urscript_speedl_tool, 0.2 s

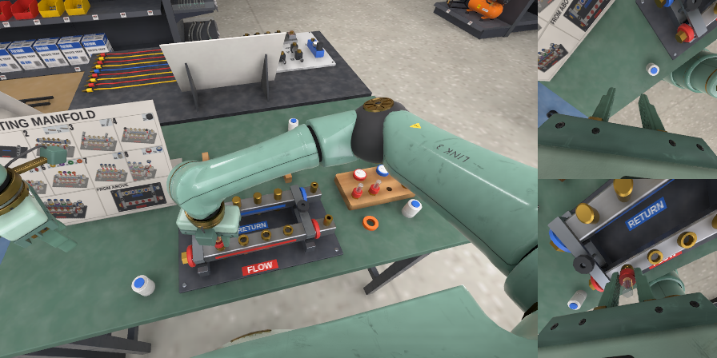R -114 521 225, 0 100 0, 100 0 -7, 26. L -373 409 186, 0 100 0, 75 0 -66, 41. Base. Camera 630, 0 79 61, 100 0 0

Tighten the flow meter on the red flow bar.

speedl(in_tool([0.000, 0.002, 0.000, 0.00, 0.02, 2.06]), a=5) # right
rq_move(255) # right
speedl(in_tool([0.000, 0.000, 0.000, 0.00, 0.00, 0.00]), a=5) # left
rq_move(159) # left
set_base([0.000, 0.000, 0.00])
